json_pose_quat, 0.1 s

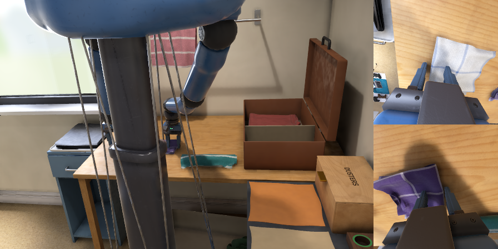R 467 163 777, -1 3 -100, 20 -98 -4, 45. L 422 495 779, 1 -4 -100, 21 -98 4, 45. Base. Camera -895 -507 1516, 85 37 -38, 37 -93 -8
{"right": {"position": [0.467, 0.163, 0.777], "rotation": [0.017, -0.995, -0.103, 0.002], "gripper": 0.045}, "left": {"position": [0.422, 0.495, 0.779], "rotation": [0.019, 0.994, 0.104, 0.004], "gripper": 0.045}, "base": [0.000, 0.000, 0.000]}

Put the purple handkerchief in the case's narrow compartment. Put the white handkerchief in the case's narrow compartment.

{"right": {"position": [0.467, 0.164, 0.776]}, "left": {"position": [0.422, 0.495, 0.778]}}
